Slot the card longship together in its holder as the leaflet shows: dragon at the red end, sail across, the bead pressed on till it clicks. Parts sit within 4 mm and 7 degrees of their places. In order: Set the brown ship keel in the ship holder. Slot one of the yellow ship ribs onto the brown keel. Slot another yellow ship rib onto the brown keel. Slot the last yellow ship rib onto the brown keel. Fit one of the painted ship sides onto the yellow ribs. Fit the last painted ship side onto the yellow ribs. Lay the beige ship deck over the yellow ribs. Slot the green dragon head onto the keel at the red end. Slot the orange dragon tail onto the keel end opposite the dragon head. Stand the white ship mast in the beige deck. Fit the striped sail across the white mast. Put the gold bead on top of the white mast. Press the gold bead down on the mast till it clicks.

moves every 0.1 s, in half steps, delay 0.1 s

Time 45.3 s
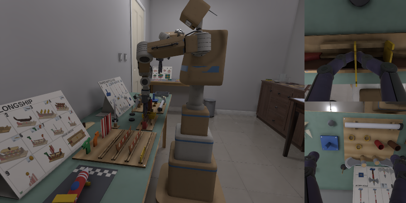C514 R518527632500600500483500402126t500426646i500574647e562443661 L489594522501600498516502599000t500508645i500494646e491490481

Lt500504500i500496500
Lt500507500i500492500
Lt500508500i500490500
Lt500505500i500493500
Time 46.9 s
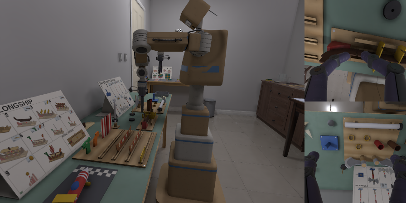C514 R518527631500600500483500401126t500426646i500574647e562443661 L484577500500600499487501599019t500518645i500483646e488478455

L488494397500462500500
L491500400500462500500
L493502401500462500500
L497504400500462500500
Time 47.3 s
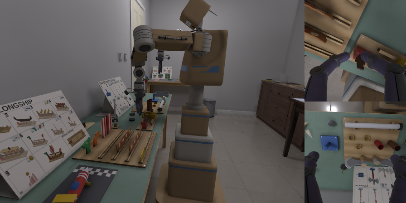C514 R518527631500600500483500402126t500426646i500574647e562443661 L481577479500600500460500592019t500518645i500483646e493478436

L500506399500462500500
L504508400499462502500
L507510403499462502500
L509512402500462500500
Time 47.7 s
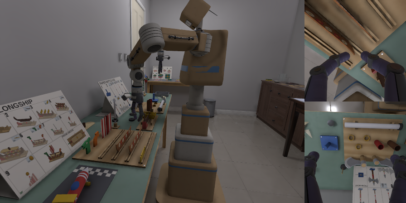C514 R518527631500600500483500402126t500426646i500574647e562443661 L481579458500600500437500577019t500518645i500483646e503479419

L513512400500462500500
L517514401500462500500
L517514404499462502500
L520516404497462500500
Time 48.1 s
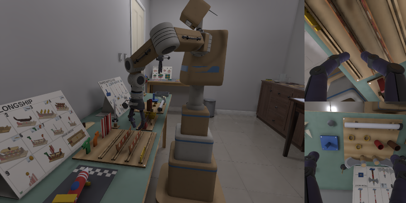C514 R518527631500600500483500402126t500426646i500574647e562443661 L483582438500600500418500557019t500518645i500483646e515481407

L524516402498462499500
L527518404500462500500
L529518406499464502500
L528516416499468502500
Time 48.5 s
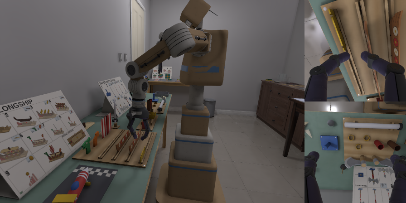C514 R518527631500600500483500402126t500426646i500574647e562443661 L487587417500600500405500532019t500518645i500483646e526483399

L526514427500472500500
L519508450500480500500
L515504468499486502500
L506500487
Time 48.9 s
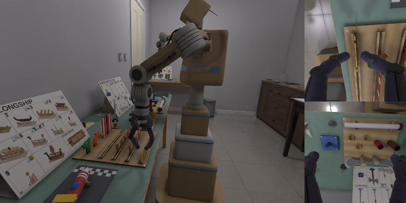C514 R518527631500600500483500402126t500426646i500574647e562443661 L491589405500600500401500517019t500518645i500483646e532484397

hold
L502496501
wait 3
L502496504
L503496505
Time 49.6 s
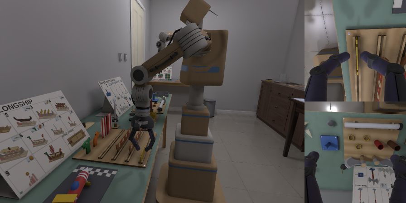C514 R518527631500600500483500401126t500426646i500574647e562443661 L491589404500600500401500516019t500518645i500483646e532484397

L502496504
hold
hold
hold
L500506503
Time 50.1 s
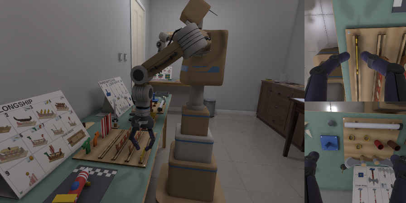C514 R518527631500600500483500402126t500426646i500574647e562443661 L491589405500600500401500516019t500518645i500483646e532484397

L500516503
L499528502
L497534503500500500500
L499530502
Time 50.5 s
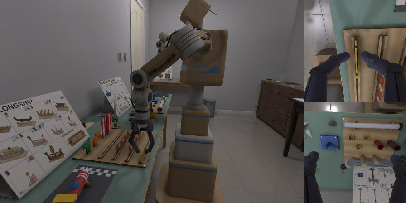C514 R518527631500600500483500402126t500426646i500574647e562443661 L490595405500600500401500516019t500518645i500483646e529486398

L502518501
L503508500
L503500500
L502496501
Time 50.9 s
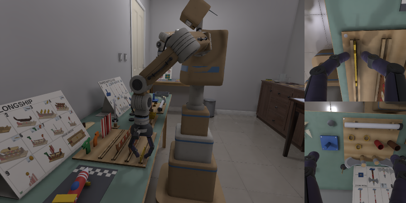C514 R518527631500600500483500402126t500426646i500574647e562443661 L490598405500600500401500516019t500518645i500483646e527487399

Lt500496500i500504500
hold
Li500504500
Lt500496500i500504500
Li500504500
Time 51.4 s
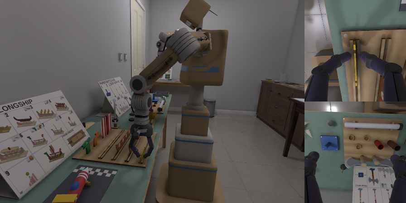C514 R518527631500600500483500402126t500426646i500574647e562443661 L490598405500600500401500516012t500514645i500486646e527487399

Lt500497500i500504500
Lt500496500i500505500
Li500505500
Lt500497501i500505500
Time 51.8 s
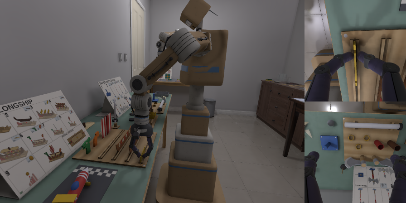C514 R518527631500600500483500402126t500426646i500574647e562443661 L490598405500600500401500516003t500510645i500491647e527487399

Lt500501500i500501499
Lt500493496i500512494
Lt500485492i500522487
Lt500480489i500528483
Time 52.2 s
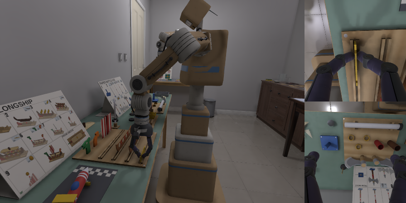C514 R518527631500600500483500402126t500426646i500574647e562443661 L490598405500600500401500516000t500509645i500493646e527487399

hold
hold
L502482501
L502464507500502500500
